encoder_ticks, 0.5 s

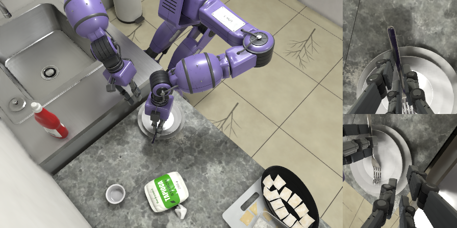R joints 151 14 -105 79 -39 48 48, 439 350 117, -18 35 -92, 41 -82 -39, 12. L joints -38 92 61 121 82 -73 66, 428 485 49, 16 14 -98, 63 -78 0, 10. Torso joints 334. Camera 660 854 1044, -28 -35 -90, -81 58 3
3770,2212,849,2944,1603,2596,2593,12,1614,3094,2740,3421,2983,1220,2803,10,334

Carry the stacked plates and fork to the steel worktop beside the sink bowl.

3771,2212,849,2945,1602,2595,2593,12,1624,3075,2765,3430,2997,1191,2790,18,334
